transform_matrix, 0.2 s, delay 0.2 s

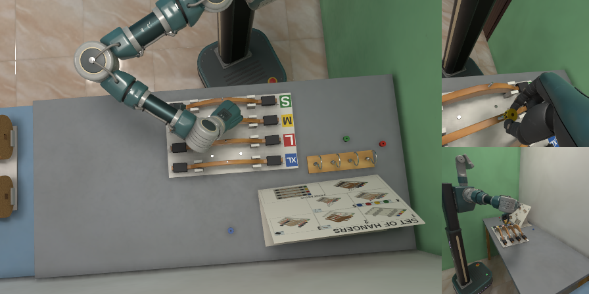R 315 -257 934, 0 1 -100, -40 92 0, 6, tips 15 32 124, 16 61 125, 7 45 62, -10 43 56, -22 42 51. Base. Camera 540 -372 2119, -12 5 -99, 44 90 -1
matrix: -0.918 -0.396 0.004 0.315 -0.396 0.918 0.006 -0.257 -0.006 0.004 -1.000 0.934; gripper: 0.006; thumb: 0.015 0.032 0.124; index: 0.016 0.061 0.125; middle: 0.007 0.045 0.062; ring: -0.010 0.043 0.056; little: -0.022 0.042 0.051
base: 0.000 0.000 0.000

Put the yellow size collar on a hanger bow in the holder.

matrix: -0.917 -0.400 0.006 0.314 -0.400 0.917 0.007 -0.256 -0.008 0.004 -1.000 0.929; gripper: 0.000; thumb: 0.016 0.042 0.121; index: 0.017 0.052 0.122; ring: -0.010 0.044 0.055; little: -0.021 0.042 0.051
